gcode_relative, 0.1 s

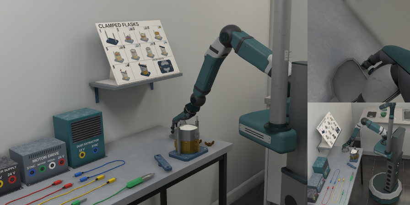R 608 221 15, 3 -5 -100, 91 42 1, 60, tips 15 -4 125, 15 96 126, 6 45 64. Base. Camera -972 971 615, 91 -35 -23, -37 -93 -4

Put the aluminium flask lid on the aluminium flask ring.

G91 G1 X0.0 Y0.0 Z0.0 A0.0 B0.0 C0.0 S44.4
